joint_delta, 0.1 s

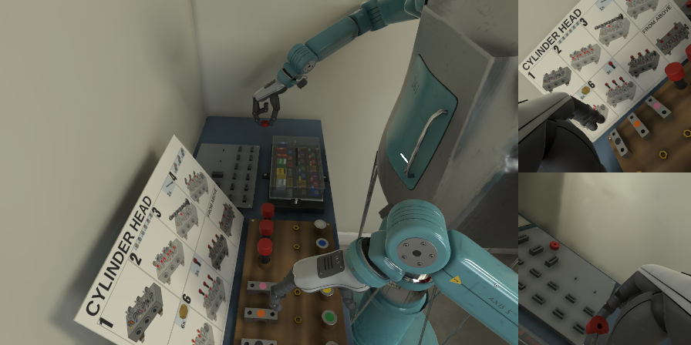R joints 23 72 -49 110 41 -36 52, 428 -344 112, 0 18 -98, 100 1 1, 11, tips 15 28 124, 16 63 125, 7 45 63. L joints -20 28 1 144 16 -83 22, 306 274 147, -3 0 -100, -100 0 3, 96, tips 15 12 123, 21 -106 124, 4 -106 125. Torso joints 415. Base. Camera 374 547 647, 6 -76 -64, -100 -8 0

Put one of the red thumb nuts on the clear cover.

R397595514583394560637489t501514497i502488496m500500500 L501500500501501498500500 T499
